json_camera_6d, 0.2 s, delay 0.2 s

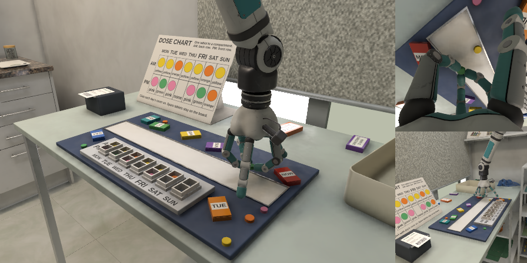R 120 83 656, 1 92 40, -79 -23 57, 13, tips 0 -15 132, 102 -33 138, 9 12 132, -9 12 132, -100 -33 140. Base. Camera 383, -1 -92 -40
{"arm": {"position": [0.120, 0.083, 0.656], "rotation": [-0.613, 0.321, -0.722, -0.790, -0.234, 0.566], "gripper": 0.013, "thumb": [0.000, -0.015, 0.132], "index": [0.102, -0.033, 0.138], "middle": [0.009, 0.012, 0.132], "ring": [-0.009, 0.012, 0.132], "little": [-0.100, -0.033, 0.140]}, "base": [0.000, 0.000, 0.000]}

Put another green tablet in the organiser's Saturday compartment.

{"arm": {"position": [0.048, 0.067, 0.633], "rotation": [-0.784, 0.255, -0.566, -0.621, -0.306, 0.722], "gripper": 0.009, "thumb": [0.000, -0.013, 0.131], "index": [0.099, -0.032, 0.140], "middle": [0.008, 0.011, 0.131], "ring": [-0.007, 0.010, 0.130], "little": [-0.105, -0.034, 0.136]}, "base": [0.000, 0.000, 0.000]}
